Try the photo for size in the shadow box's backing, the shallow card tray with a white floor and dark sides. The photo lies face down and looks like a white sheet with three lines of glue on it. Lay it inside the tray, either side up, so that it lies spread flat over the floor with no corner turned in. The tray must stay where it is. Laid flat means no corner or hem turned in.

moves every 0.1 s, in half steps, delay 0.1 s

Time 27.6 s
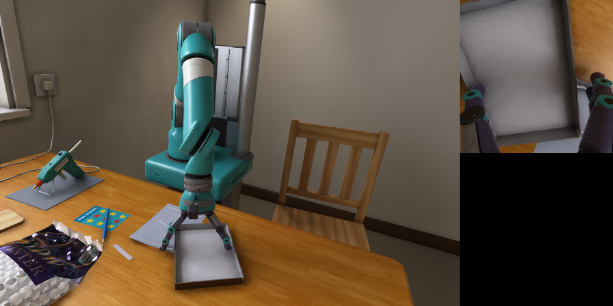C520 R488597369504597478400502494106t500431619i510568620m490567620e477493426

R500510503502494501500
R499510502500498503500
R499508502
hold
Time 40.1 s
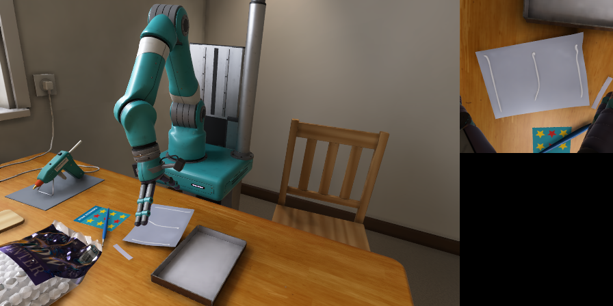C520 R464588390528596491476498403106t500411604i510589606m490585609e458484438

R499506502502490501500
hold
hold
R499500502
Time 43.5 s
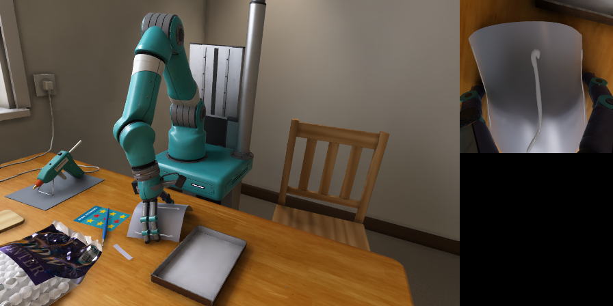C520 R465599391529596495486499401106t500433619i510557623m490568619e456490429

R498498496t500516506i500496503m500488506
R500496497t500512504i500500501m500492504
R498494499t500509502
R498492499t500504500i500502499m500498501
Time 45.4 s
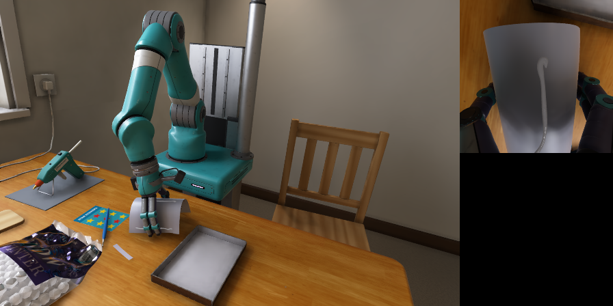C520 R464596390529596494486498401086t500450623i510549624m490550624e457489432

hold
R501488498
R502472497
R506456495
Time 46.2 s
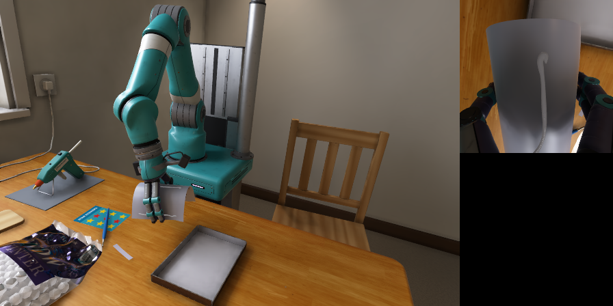C520 R468583386529596493484498401085t500450623i510549624m490549623e459485437

R560466440500518497500
R563486435499520494500
R565500433498522493500
R561516438496520495500
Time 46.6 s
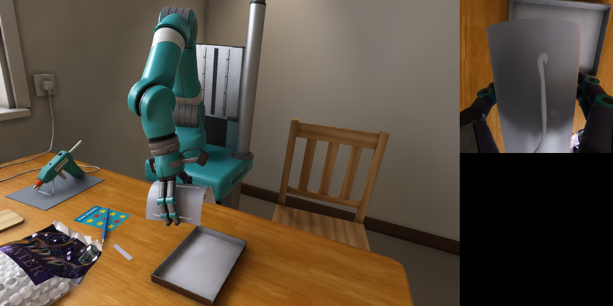C520 R481577373530595489472498404085t500450623i510549624m490549623e465486435

R556528445497518498500
R542536457497512498500
R527538470497508498500
R514532485498504499500
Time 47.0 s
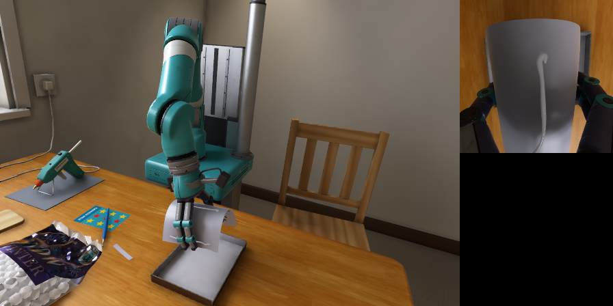C520 R491583362530594485461498408085t500450623i510549624m490549623e470492426

R506522495
hold
R500504500
hold
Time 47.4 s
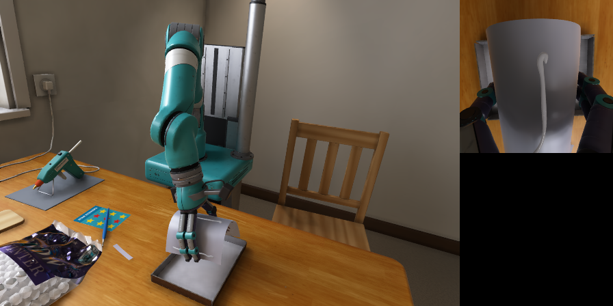C520 R492587361530594484460498408085t500450623i510549624m490549623e471495423

hold
R500506500
R502512501
R500518503
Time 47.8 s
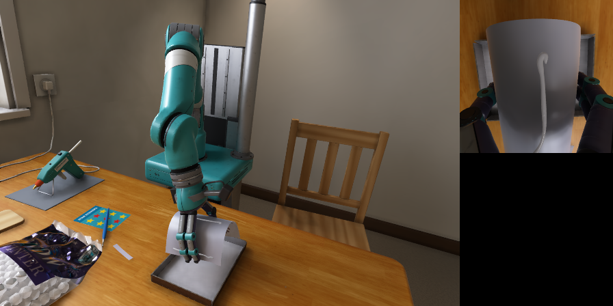C520 R492588361530594484460497408085t500450623i510549624m490549623e471495423

R500522503
R500526503
R500526503
R500524500
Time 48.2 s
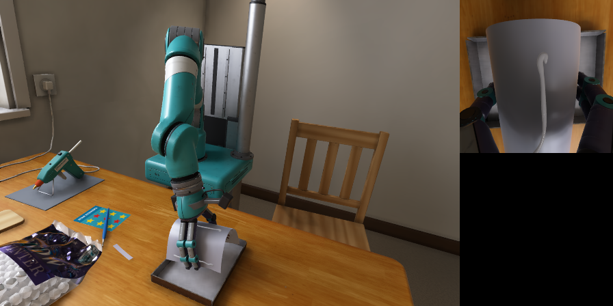C520 R493593362530594484460497408085t500450623i510549624m490549623e471497421

R500520500
R500514500
R500508500
R500504500
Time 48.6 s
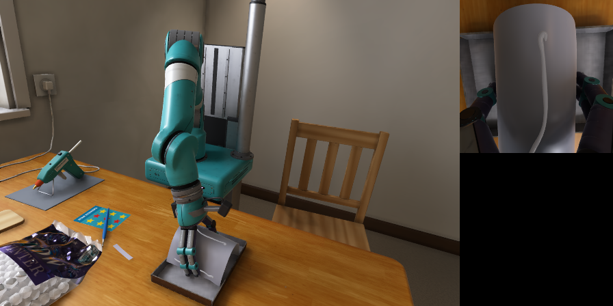C520 R493596362530594484460497408085t500450623i510549624m490549623e471499420

hold
hold
R500496500t500494500i500506500m500506500
R500492500t500489500i500510500m500512500
R500486500t500481495i500520494m500521494
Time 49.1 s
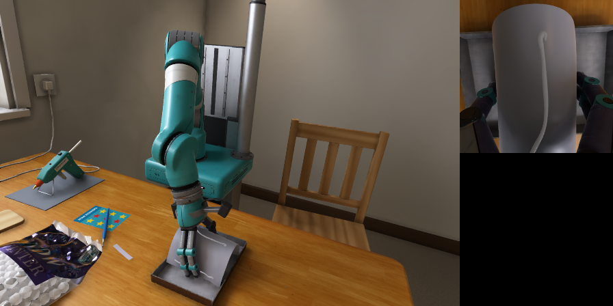C520 R493597362530594484460497408088t500448623i510551624m490551624e471499419

R499480502t500478490i500525488m500524488
R498470506t500476484i500527484m500525484
R498456513t500481487m500518488
R494440528t500489491
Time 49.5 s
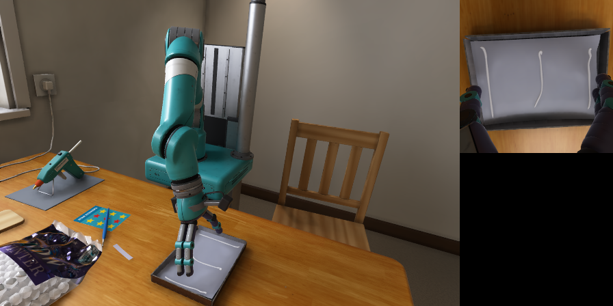C520 R492592362530594484460497408106t500424614i510577614m490577614e471497422

R490430540
R487430548
R489436549
R488450546
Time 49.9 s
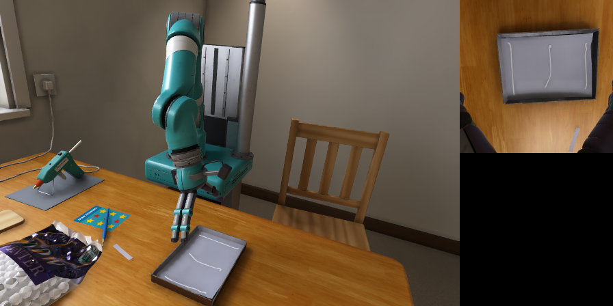C520 R491579370530594484460497408106t500413605i510585609m490587607e470487432

R491462538
R492474527
R495484516
R498494509
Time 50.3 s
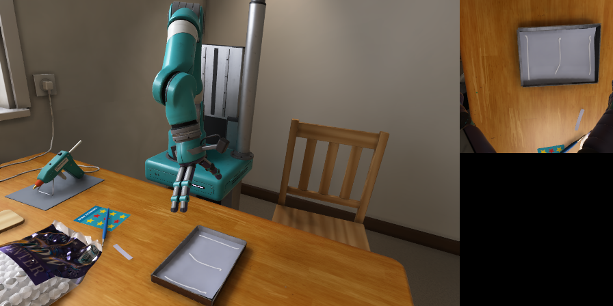C520 R489570378530594484460497408106t500413605i510585609m490587607e469481442

R500498503
hold
hold
hold
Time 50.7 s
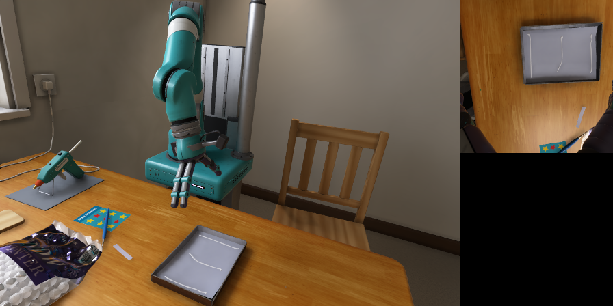C520 R489569379530594484460497408106t500413605i510585609m490587607e468481443

hold
hold
hold
hold
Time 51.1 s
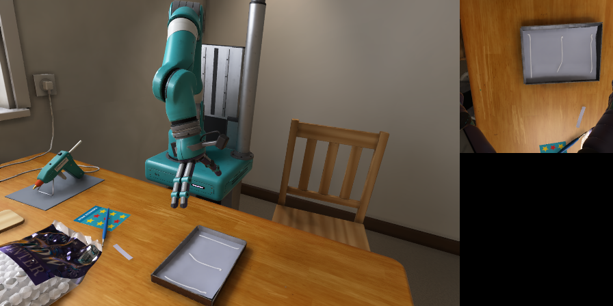C520 R489569379530594484460497408106t500413605i510585609m490587607e468481443

hold
hold
hold
hold
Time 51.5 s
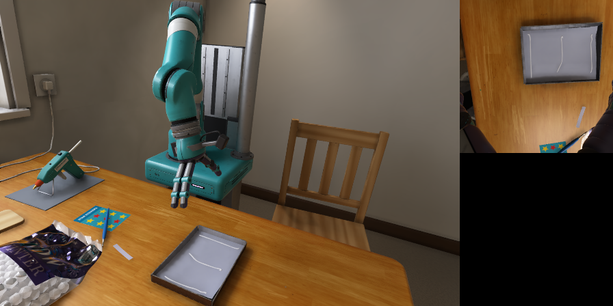C520 R489569379530594484460497408106t500413605i510585609m490587607e468481443

done
